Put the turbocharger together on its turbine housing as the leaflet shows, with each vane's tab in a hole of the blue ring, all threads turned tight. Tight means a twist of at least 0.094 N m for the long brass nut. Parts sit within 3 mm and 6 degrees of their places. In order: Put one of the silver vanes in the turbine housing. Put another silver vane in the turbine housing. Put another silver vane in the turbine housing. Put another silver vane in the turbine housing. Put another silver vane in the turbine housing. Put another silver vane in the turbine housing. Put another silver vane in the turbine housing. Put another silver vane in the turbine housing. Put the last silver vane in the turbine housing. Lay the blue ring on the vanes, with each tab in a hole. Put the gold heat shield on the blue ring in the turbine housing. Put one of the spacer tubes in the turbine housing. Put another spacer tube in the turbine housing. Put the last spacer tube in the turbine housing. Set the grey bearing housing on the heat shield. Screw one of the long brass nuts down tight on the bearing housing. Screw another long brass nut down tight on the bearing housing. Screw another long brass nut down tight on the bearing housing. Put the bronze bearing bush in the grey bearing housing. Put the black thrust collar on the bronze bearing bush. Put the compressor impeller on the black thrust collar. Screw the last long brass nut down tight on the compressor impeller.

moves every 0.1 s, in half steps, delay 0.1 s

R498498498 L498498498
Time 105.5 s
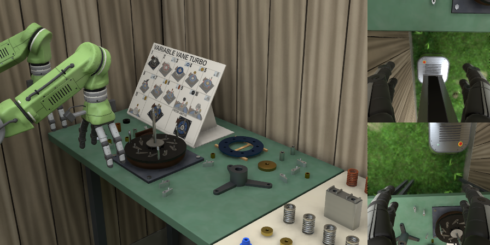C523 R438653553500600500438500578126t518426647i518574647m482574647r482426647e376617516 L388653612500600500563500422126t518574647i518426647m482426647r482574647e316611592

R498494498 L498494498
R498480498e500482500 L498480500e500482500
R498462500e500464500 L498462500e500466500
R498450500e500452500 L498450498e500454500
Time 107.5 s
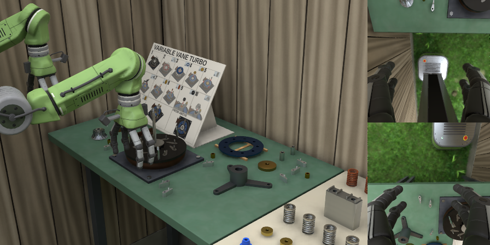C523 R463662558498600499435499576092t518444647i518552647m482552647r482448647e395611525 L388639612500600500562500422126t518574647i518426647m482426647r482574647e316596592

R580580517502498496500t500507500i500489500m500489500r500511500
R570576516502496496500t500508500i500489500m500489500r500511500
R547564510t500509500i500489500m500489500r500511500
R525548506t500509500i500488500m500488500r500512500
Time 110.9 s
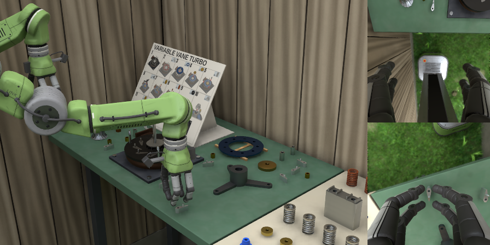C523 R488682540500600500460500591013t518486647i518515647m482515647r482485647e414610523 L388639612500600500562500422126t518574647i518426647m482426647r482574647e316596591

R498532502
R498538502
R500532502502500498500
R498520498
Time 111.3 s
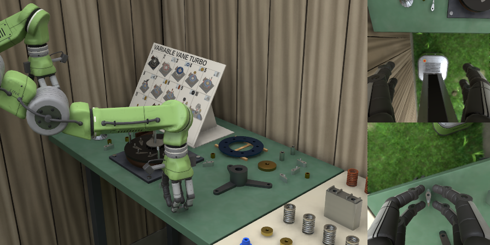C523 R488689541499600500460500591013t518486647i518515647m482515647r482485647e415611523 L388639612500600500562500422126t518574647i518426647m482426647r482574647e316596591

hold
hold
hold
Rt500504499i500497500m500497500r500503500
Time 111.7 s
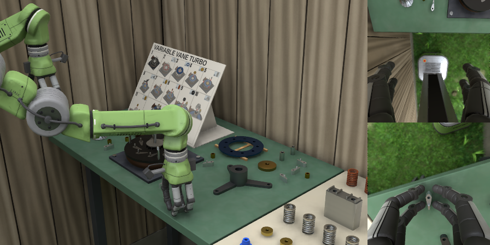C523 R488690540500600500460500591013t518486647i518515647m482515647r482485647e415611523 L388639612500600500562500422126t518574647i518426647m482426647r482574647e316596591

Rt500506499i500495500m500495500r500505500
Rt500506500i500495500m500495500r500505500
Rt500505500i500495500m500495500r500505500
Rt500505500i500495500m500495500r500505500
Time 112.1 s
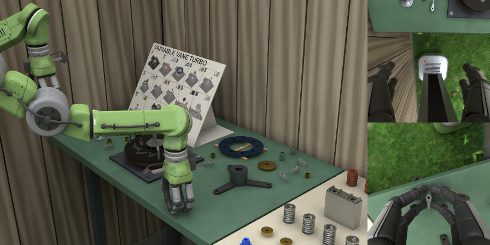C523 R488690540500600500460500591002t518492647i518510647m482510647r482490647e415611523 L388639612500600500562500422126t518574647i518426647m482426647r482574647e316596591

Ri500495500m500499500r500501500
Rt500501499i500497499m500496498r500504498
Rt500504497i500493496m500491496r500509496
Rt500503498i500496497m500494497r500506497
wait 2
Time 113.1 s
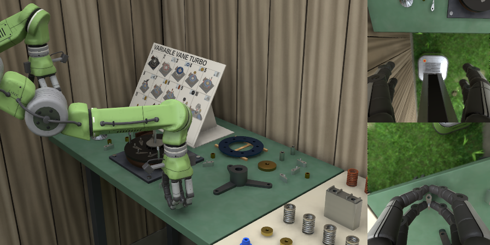C523 R488683541500600500459500591000t518494646i518507646m482509647r482491647e412611523 L388639612500600500562500422126t518574647i518426647m482426647r482574647e316596591

R445420561500492500500
R427442583498488502500
R416468594498486502500
R414482600500484502500
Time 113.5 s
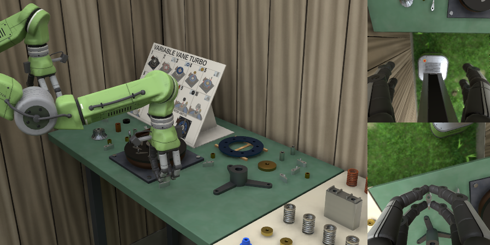C523 R477668554501600500453501588000t518494646i518507646m482509647r482491647e403611526 L388639612500600500563500422126t518574647i518426647m482426647r482574647e316596592

R421490605500484502500
R433492612500484502500
R458492620502486502500
R485492624502486502500
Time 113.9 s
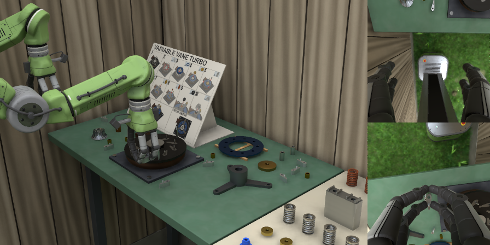C523 R462667577501600499444501583000t518494646i518507646m482509647r482491647e400611534 L387639612500600500562500422126t518574647i518426647m482426647r482574647e316596592

R512496619502486502500
R529506606502488500500
R526522570m500494498
R511532533
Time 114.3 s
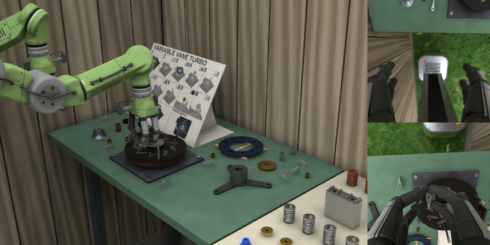C523 R465667600500600499437501577000t518494646i518507646m482509647r482491647e409604548 L388639612500600500562500422126t518574647i518426647m482426647r482574647e316596591

R501524506
hold
hold
hold
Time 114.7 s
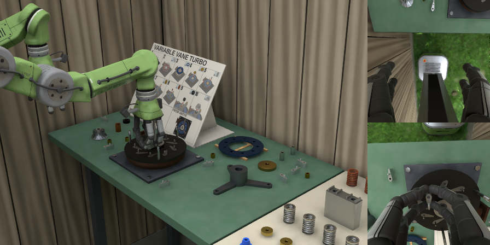C523 R466672602500600500437500577000t518494646i518507646m482509647r482491647e409604549 L387639612500600500562500422126t518574647i518426647m482426647r482574647e316596591

R500500500
hold
R500504500
R502510500500498500500
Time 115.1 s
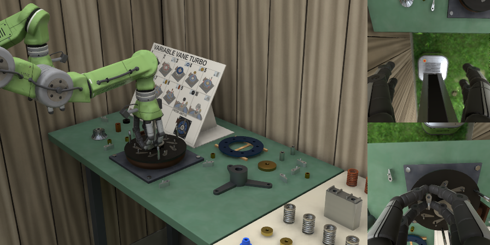C523 R466672602500600500437500577000t518494646i518507646m482509647r482491647e410604549 L388639612500600500563500422126t518574647i518426647m482426647r482574647e316596591

R502514498
R500510498
R498506498
R498504498
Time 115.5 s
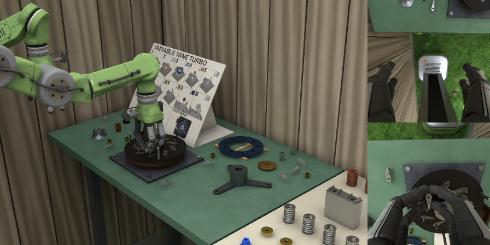C523 R467674602500600500436500577000t518494646i518507646m482509647r482491647e410604549 L388639612500600500562500422126t518574647i518426647m482426647r482574647e316596591

R498506498
R498508498
R498510498
R498512498
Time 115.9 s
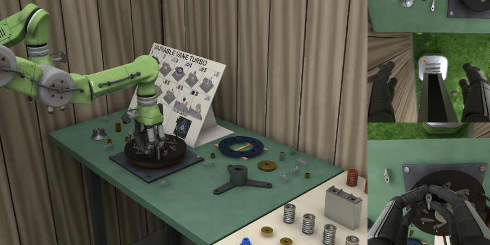C523 R466676602500600500436500577000t518494646i518507646m482509647r482491647e410605549 L388639612500600500562500422126t518574647i518426647m482426647r482574647e316596591

R498510498
hold
hold
hold
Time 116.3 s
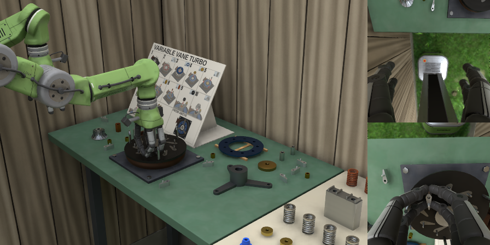C523 R466678602500600500436500577000t518494646i518507646m482509647r482491647e410605549 L388639612500600500562500422126t518574647i518426647m482426647r482574647e316596591

hold
Rt500501499i500497499m500495498r500505498
Rt500497500i500501500m500499499r500501499
Rt500493501i500506501m500504500r500496500
Rt500492501i500507501m500505500r500495500
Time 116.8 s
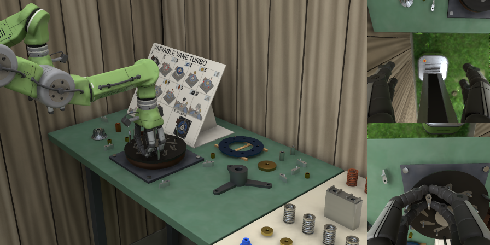C523 R466678602500600500436500577002t518491646i518509646m482511647r482490647e410605549 L388639612500600500562500422126t518574647i518426647m482426647r482574647e316596591

Rm500505500r500495500
Rm500503500r500497500
Rm500501500r500499500
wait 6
R500498498
hold
hold
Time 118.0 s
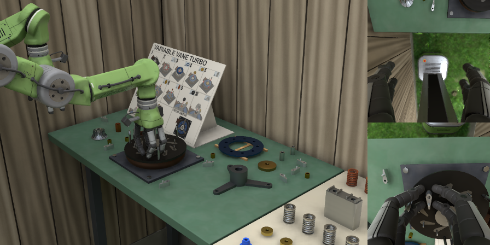C523 R467678602500600500436500577013t518485647i518514647m482515647r482485647e410605549 L388639612500600500562500422126t518574647i518426647m482426647r482574647e316596591

hold
R498476498t500501500m500499500r500501500
R498452496500504500500
R501430488500516500500
R502424478500530500500
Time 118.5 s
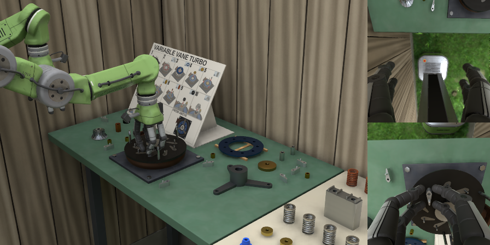C523 R467672601500600500438500578012t518486647i518514647m482514647r482486647e410604548 L388639612500600500562500422126t518574647i518426647m482426647r482574647e316596591

R506442471500536500500
R504468474498534502500
R502488482498522502500
hold
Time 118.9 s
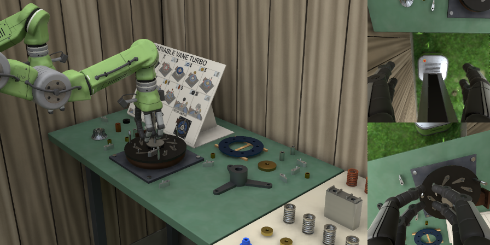C523 R467662597500600500458500591012t518486647i518514647m482514647r482486647e409604546 L387639612500600500562500422126t518574647i518426647m482426647r482574647e316596591

hold
hold
hold
B506498500
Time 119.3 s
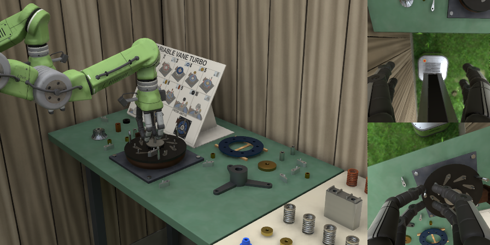C523 R468662596500600500459500591012t518486647i518514647m482514647r482486647e409604546 L388639612500600500562500422126t518574647i518426647m482426647r482574647e316596591

B516495500
B528491500
R508506503 B537488500
B545485501
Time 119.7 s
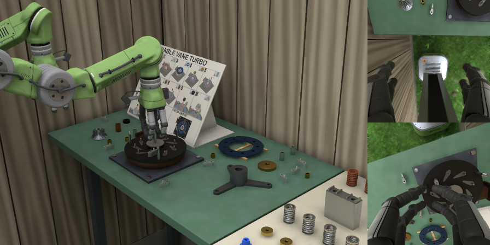C523 R474661599501600500459500591012t518486647i518514647m482514647r482486647e419604550 L393638615501600500562500422126t518574647i518426647m482426647r482574647e326596595

B550483501
B552482500
B550483500
B545485500
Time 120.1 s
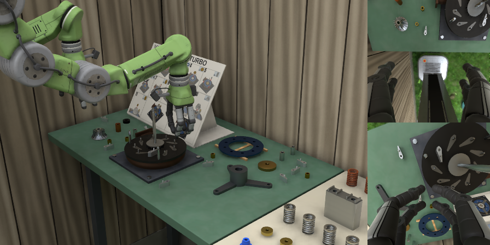C523 R497662607500600500459500591012t518486647i518514647m482514647r482486647e440604557 L416639623500600500563500422126t518574647i518426647m482426647r482574647e347596603

B539488501
B530490500
B519494500
hold
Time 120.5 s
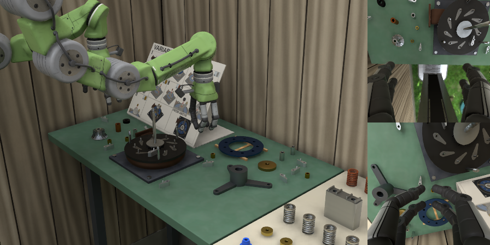C523 R511662613500600500459500591012t518486647i518514647m482514647r482486647e452604562 L431639628500600500563500422126t518574647i518426647m482426647r482574647e359596607

hold
hold
hold
hold
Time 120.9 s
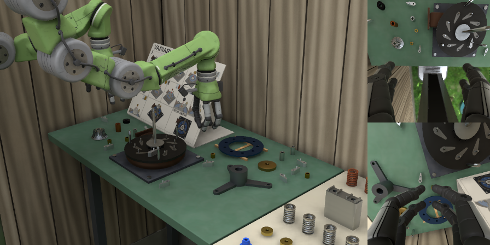C523 R510661612500600500459500591012t518486647i518514647m482514647r482486647e453604562 L430638628500600500563500422126t518574647i518426647m482426647r482574647e359596608

hold
hold
hold
hold
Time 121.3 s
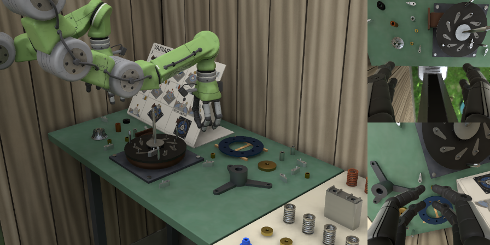C523 R512662613500600500459500591012t518486647i518514647m482514647r482486647e453604562 L431639629500600500563500422126t518574647i518426647m482426647r482574647e359596608

hold
hold
hold
hold
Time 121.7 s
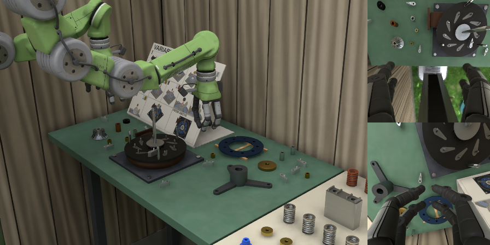C523 R511662613500600500459500591012t518486647i518514647m482514647r482486647e453604562 L431639628500600500563500422126t518574647i518426647m482426647r482574647e359596608

hold
hold
hold
R501520486500516500500
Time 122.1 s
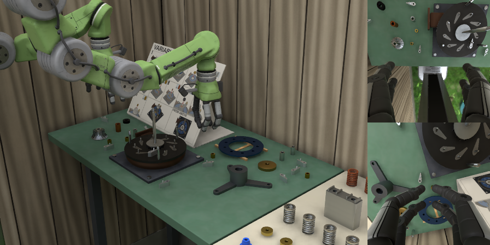C523 R511662613500600500459500591012t518486647i518514647m482514647r482486647e453604562 L431639629500600500563500422126t518574647i518426647m482426647r482574647e359596608

R506544473500534500500
R511568463500548500500
R513578461500552498500
R507574469500542498500
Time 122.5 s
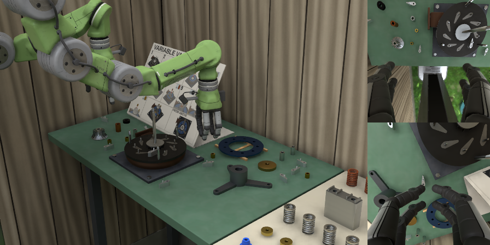C523 R513672607500600500483500599012t518486647i518514647m482514647r482486647e453608559 L431639629500600500563500422126t518574647i518426647m482426647r482574647e359596608

R502556482502524500500
R499528492502510500500
hold
R498500498500500498500
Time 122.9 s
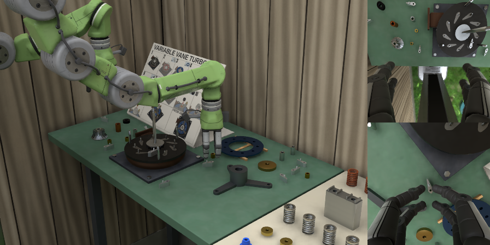C523 R514682604499600500499500600012t518486647i518514647m482514647r482486647e453610558 L431639628500600500563500422126t518574647i518426647m482426647r482574647e359596608

R498498500
R498502500
R498514500
R500530498
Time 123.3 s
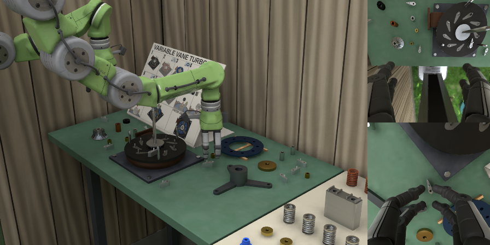C523 R514683604500600500499500600012t518486647i518514647m482514647r482486647e453610558 L431639628500600500563500422126t518574647i518426647m482426647r482574647e359596608

R498536498
R498532500
R498520500
hold
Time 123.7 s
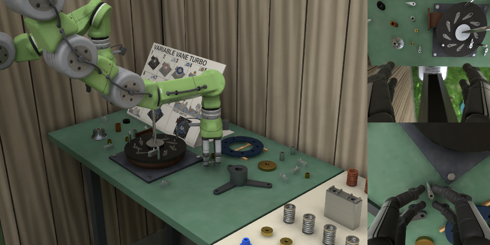C523 R514690604500600500499500600012t518486647i518514647m482514647r482486647e454610559 L431639629500600500563500422126t518574647i518426647m482426647r482574647e359596608

R498498498
hold
Rt500503500i500496500m500497500r500503500
Rt500505500i500494500m500495500r500505500
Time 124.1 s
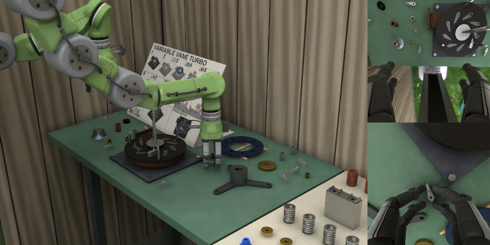C523 R514690604500600500499500600012t518486647i518514647m482514647r482486647e454610559 L431639628500600500563500422126t518574647i518426647m482426647r482574647e359596608

Rt500505500m500495500r500505500
Rt500505500i500494500m500495500r500505500
Rt500500499i500499499m500495500r500505500
Rt500502499i500496498m500498499r500502499
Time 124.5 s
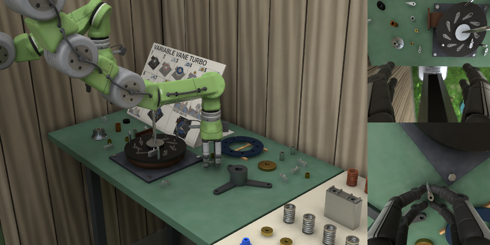C523 R514690604500600500499500600004t518491647i518510648m482508647r482492647e454610559 L431639629500600500563500422126t518574647i518426647m482426647r482574647e359596608

Rt500506497i500491496m500495497r500505497
Rt500510496i500487494m500490494r500510494
Rt500511495i500485493m500488494r500512494
Rt500510496
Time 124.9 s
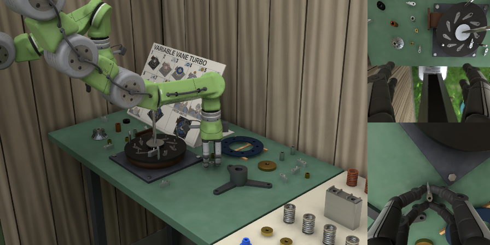C523 R514690604500600500499500600002t518491646i518509647m482506645r482494645e454610559 L431639629500600500563500422126t518574647i518426647m482426647r482574647e359596608

hold
hold
R498474498 L493500509500480500500t500494500i500506500m500506500r500494500
R498446498500498500500 L488504519500458500500t500489500i500511500m500511500r500489500
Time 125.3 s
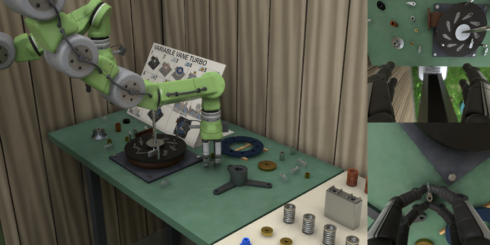C523 R514690604500600500499500600001t518492647i518509647m482506645r482494645e453610558 L431639629500600500563500423126t518574647i518426647m482426647r482574647e359597608

R494414503 L481506532500436500500t500489500i500512500m500512500r500488500
R486396505500494500500 L477506540500422500500t500491500i500511500m500511500r500489500
R467396519500482500500 L474506544500412500500t500494500i500511500m500511500r500489500
R445412533498472500500e489492507 L474508544502406500500t500495500i500511500m500511500r500489500e498514504
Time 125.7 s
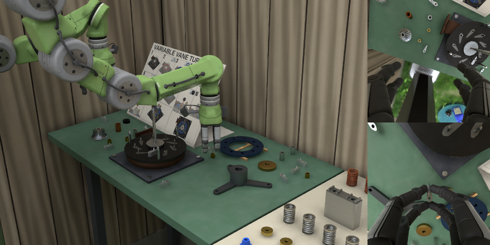C523 R513672605501600501495499600001t518492647i518509647m482506645r482494645e450609557 L427640636500600499592500461103t518560647i518441647m482441647r482559647e359600608

R420446553498470502500e469496517 L474508546502406500500t500495500i500511500m500511500r500489500e498510504
R405478568498474502500e462500521 L474508546500406500500t500493500i500511500m500511500r500489500e498506504
R396498577498482502500e462502525 L474508546500406500500t500492500i500511500m500511500r500489500e498502504
R398504577e464502527 L474510546502406502500t500491500i500512500m500512500r500488500e501506506
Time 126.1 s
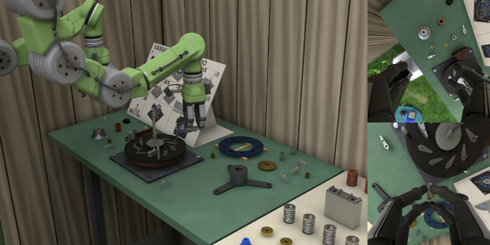C523 R496663617501600500476500597001t518492647i518509647m482506645r482494645e443610561 L422642645500600499596500528082t518553647i518455647m482455647r482545647e358601609

R408518570500498500500e468502527 L474508546502406502500t500491500i500512500m500512500r500488500e505510508
R423534561 L474506544500406500500t500491500i500512500m500512500r500488500e505506508
R451544538e489506515 L474508544500404500500t500492500i500512500m500512500r500488500e505508510
R479544514502500502500e497500506 L476508544500406500500t500490500i500513500m500513500r500487500e507512511
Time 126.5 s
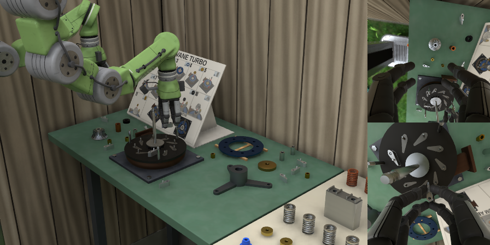C523 R479668631501600499474501597001t518492647i518509647m482506645r482494645e437611566 L417644656500600499557500582057t518541647i518469647m482469647r482532647e358603610

R494528501 L478506544502406500500t500488500i500513500m500513500r500487500e507508513
L476508542502406502500t500488500i500511500m500511500r500489500
R500500496 L474508542500404502500t500487500i500506500m500506500r500494500
L474506544500406500500t500487500i500504500m500504500r500496500e508508517
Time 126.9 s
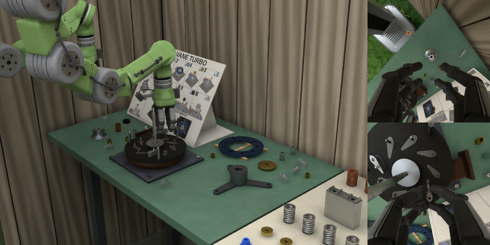C523 R477673632500600500474500597001t518492647i518509647m482506645r482494645e437611566 L412646665500600500492500600028t518527647i518483647m482483647r482517647e360606613

Re502496500 L476506544502410500500t500496499i500508498m500508498r500492498e508506517
L477508540502416500500t500487494i500522490m500522490r500478490
L481506532502430500500t500498499i500501499m500501499r500499499
L486502523500448500500t500490497i500508496m500508496r500492496
